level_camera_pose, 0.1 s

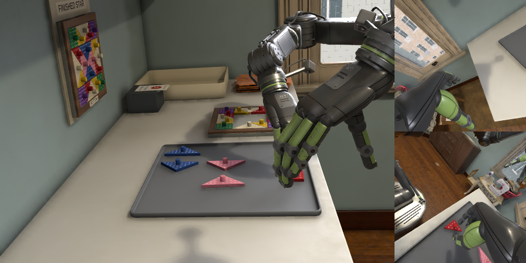R 185 404 957, 1 100 0, 28 0 -96, 14, tips 15 26 125, 15 67 125, 7 43 74, -10 40 66, -22 39 60. L 149 254 550, 0 100 0, 99 0 11, 96, tips 15 12 123, 21 -106 124, 4 -106 125, -13 -107 122, -28 -104 102. Base. Camera 1223, -3 33 94, 100 8 0
R546601489501600500528500404014t500500500i500500500m500500500r500500500l500500500 L537563387500600500599500511096t500500500i500500500m500500500r500500500l500500500 B500500500

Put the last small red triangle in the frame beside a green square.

R547604485500600500531500405014t500499500
